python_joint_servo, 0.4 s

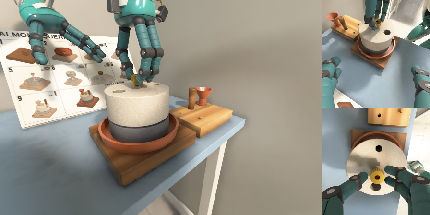R joints 115 20 -72 73 95 -93 -157, 479 103 962, 0 0 -100, -58 -81 0, 30, tips 0 -24 146, 12 23 146, -12 23 147. L joints 70 64 -21 75 -67 105 -165, 519 267 994, -17 -65 -74, -97 26 -1, 126, tips 0 76 146, 12 -74 147, -12 -75 146. Torso joints 431. Base. Head 8 22. Camera 195 13 1004, 92 13 -37, 14 -99 0
right.servo_j([2.013, 0.356, -1.253, 1.277, 1.650, -1.631, -2.737])
right.gripper.move(0.030)
right.move_thumb(0.000, -0.024, 0.146)
right.move_index(0.012, 0.023, 0.146)
right.move_middle(-0.012, 0.023, 0.147)
left.servo_j([1.221, 1.110, -0.371, 1.307, -1.173, 1.832, -2.873])
left.gripper.move(0.126)
left.move_thumb(0.000, 0.076, 0.146)
left.move_index(0.012, -0.074, 0.147)
left.move_middle(-0.012, -0.075, 0.146)
torso.move(0.431)
base.move(0.000, 0.000, 0.000)
head.move(0.138, 0.383)

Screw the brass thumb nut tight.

right.servo_j([2.019, 0.356, -1.260, 1.273, 1.659, -1.627, -2.932])
right.gripper.move(0.018)
right.move_thumb(0.000, -0.017, 0.146)
right.move_index(0.012, 0.017, 0.146)
right.move_middle(-0.012, 0.017, 0.147)
left.servo_j([1.221, 1.110, -0.371, 1.307, -1.172, 1.832, -2.873])
left.move_middle(-0.012, -0.074, 0.146)
